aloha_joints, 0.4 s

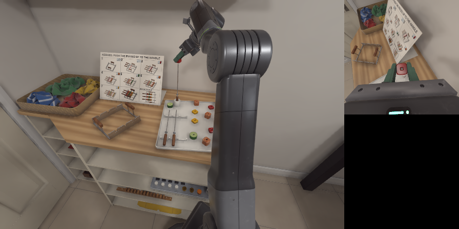R joints -44 38 36 34 81 126, 503 519 420, -11 66 -74, 99 16 0, 29. Torso joints 380. Base. Head 40 39. Camera -103 57 673, 60 49 -63, 64 -77 0
[-0.760, 0.657, 0.636, 0.597, 1.412, 2.207, 0.26, 0.380, 0.000, 0.000, 0.000, 0.691, 0.681]

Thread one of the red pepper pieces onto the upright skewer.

[-0.764, 0.657, 0.652, 0.597, 1.397, 2.200, 0.17, 0.380, 0.000, 0.000, 0.000, 0.689, 0.681]
